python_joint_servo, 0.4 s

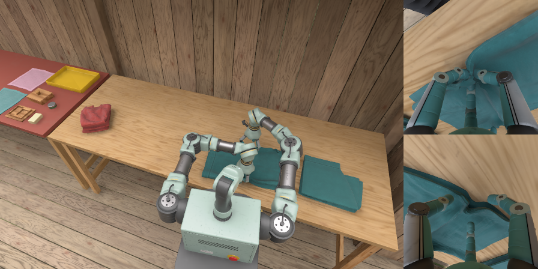R joints 100 11 -109 58 -102 97 -89, 625 -92 51, 0 0 -100, 22 -98 0, 72, tips 0 -44 147, 38 22 147, -38 22 147. L joints 87 3 -87 102 -130 114 145, 401 -71 27, -1 0 -100, 9 100 0, 5, tips 0 12 143, 7 -3 142, -10 -5 143. Torso joints 243. Base. Camera -390 -35 1226, 66 16 -74, 20 -98 -3
right.servo_j([1.751, 0.197, -1.905, 1.010, -1.781, 1.697, -1.546])
right.gripper.move(0.072)
right.move_thumb(0.000, -0.044, 0.147)
right.move_index(0.038, 0.022, 0.147)
right.move_middle(-0.038, 0.022, 0.147)
left.servo_j([1.515, 0.059, -1.517, 1.772, -2.275, 1.997, 2.527])
left.gripper.move(0.005)
left.move_thumb(0.000, 0.012, 0.143)
left.move_index(0.007, -0.003, 0.142)
left.move_middle(-0.010, -0.005, 0.143)
torso.move(0.243)
base.move(0.000, 0.000, 0.000)

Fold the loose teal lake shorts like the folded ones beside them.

right.servo_j([1.754, 0.175, -1.919, 0.948, -1.761, 1.710, -1.790])
right.gripper.move(0.093)
right.move_thumb(0.000, -0.058, 0.147)
right.move_index(0.050, 0.029, 0.147)
right.move_middle(-0.050, 0.029, 0.147)
left.gripper.move(0.014)
left.move_thumb(0.000, -0.007, 0.131)
left.move_index(-0.016, 0.009, 0.123)
left.move_middle(0.016, 0.009, 0.122)
